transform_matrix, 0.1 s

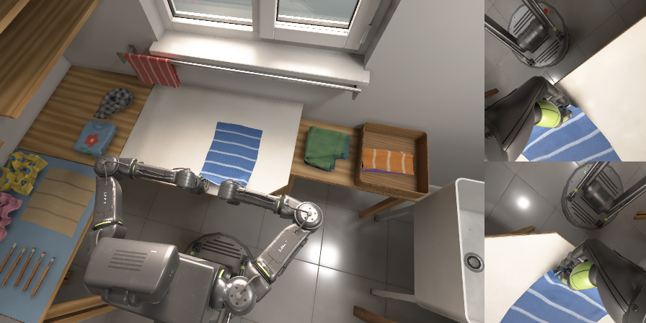R 426 -101 833, 75 0 -66, -66 1 -75, 0, tips 14 41 124, 22 52 126, 4 51 126, -13 52 122, -29 54 110. L 429 95 834, 74 0 -67, 67 0 74, 0, tips 14 -41 124, 21 -52 126, 4 -53 125, -13 -52 122, -29 -54 110. Base. Camera 143 -256 1887, 36 16 -92, 25 -97 -7
right matrix: -0.003 -0.662 0.749 0.426 -1.000 0.008 0.003 -0.101 -0.008 -0.749 -0.662 0.833; gripper: 0.000; thumb: 0.014 0.041 0.124; index: 0.022 0.052 0.126; middle: 0.004 0.051 0.126; ring: -0.013 0.052 0.122; little: -0.029 0.054 0.110
left matrix: -0.002 0.669 0.744 0.429 1.000 0.002 0.001 0.095 -0.001 0.744 -0.669 0.834; gripper: 0.000; thumb: 0.014 -0.041 0.124; index: 0.021 -0.052 0.126; middle: 0.004 -0.053 0.125; ring: -0.013 -0.052 0.122; little: -0.029 -0.054 0.110
base: 0.000 0.000 0.000

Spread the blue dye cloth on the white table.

right matrix: -0.003 -0.662 0.750 0.426 -1.000 0.008 0.003 -0.101 -0.008 -0.750 -0.662 0.834; gripper: 0.029; thumb: 0.015 0.023 0.124; index: 0.021 0.071 0.126; middle: 0.004 0.067 0.126; ring: -0.013 0.069 0.122; little: -0.029 0.069 0.109
left matrix: -0.002 0.669 0.743 0.429 1.000 0.002 0.001 0.095 -0.001 0.743 -0.669 0.834; gripper: 0.029; thumb: 0.016 -0.022 0.124; index: 0.021 -0.071 0.126; middle: 0.005 -0.068 0.125; ring: -0.013 -0.066 0.122; little: -0.028 -0.068 0.110
